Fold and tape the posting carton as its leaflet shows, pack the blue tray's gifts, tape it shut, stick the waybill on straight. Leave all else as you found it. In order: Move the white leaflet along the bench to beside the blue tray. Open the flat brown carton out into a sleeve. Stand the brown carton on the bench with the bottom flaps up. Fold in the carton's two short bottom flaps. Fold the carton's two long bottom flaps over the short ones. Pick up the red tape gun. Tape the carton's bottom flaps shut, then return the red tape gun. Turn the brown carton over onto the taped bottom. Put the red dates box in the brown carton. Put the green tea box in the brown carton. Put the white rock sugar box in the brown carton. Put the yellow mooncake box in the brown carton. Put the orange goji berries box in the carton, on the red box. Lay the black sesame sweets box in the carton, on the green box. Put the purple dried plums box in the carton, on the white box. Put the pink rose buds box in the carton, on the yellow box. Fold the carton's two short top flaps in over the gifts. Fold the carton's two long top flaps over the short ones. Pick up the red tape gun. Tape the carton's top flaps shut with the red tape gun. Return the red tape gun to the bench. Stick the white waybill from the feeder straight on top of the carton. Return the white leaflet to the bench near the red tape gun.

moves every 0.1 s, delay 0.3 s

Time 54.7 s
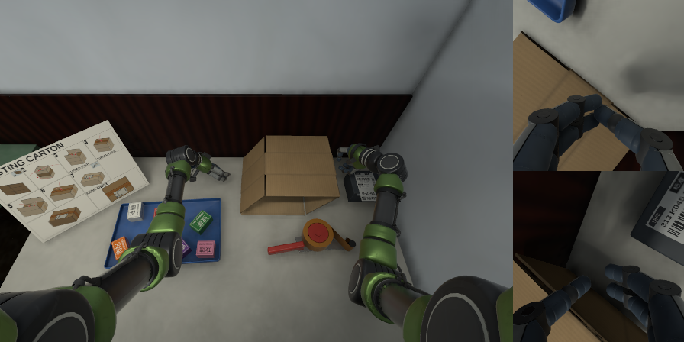C555 R585689392490589545555542428033t500473646i512523647m488523647e568652274 L467710390568573501458539582000t500504644i512495646m488495646e442645290 E500555

R523494501507492463500i500502500
R522492501506493463500
R521491501505493463500
R520490501505494463500 Li500502499
R519489501505493463500
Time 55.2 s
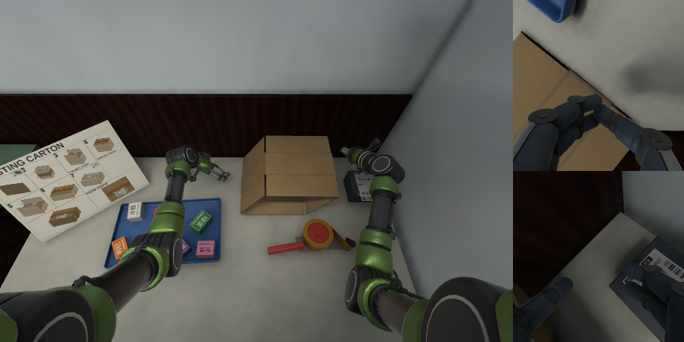C555 R597687393531576556580511441055t500463645i512535647m488535646e565654270 L467710390568573501458539582000t500504644i512495646m488495646e442645290 E500555

R518488501505493463500
R518487502505492463500 Lt500499500
R518488503504492463500
R518490505504492463500
R519492507503492463500
